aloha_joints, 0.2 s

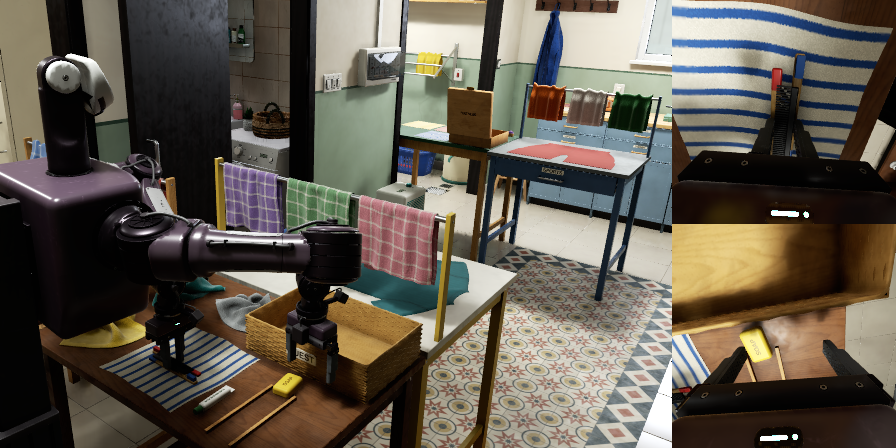R joints 98 59 -117 112 -70 -3 142, 417 -269 83, 0 0 -100, 0 -100 0, 110. L joints 85 17 -118 122 -67 -20 106, 269 48 24, 0 0 -100, -100 -8 0, 27. Torso joints 752. Base. Camera -416 -1057 839, 71 62 -34, 67 -75 3
[1.476, 0.302, -2.052, 2.122, -1.175, -0.346, 1.855, 0.25, 1.716, 1.028, -2.045, 1.959, -1.217, -0.061, 2.474, 1.00, 0.752, 0.000, 0.000, 0.000]

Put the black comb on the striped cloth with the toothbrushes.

[1.473, 0.302, -2.054, 2.117, -1.172, -0.348, 1.850, 0.23, 1.716, 1.027, -2.045, 1.959, -1.217, -0.061, 2.474, 1.00, 0.752, 0.000, 0.000, 0.001]
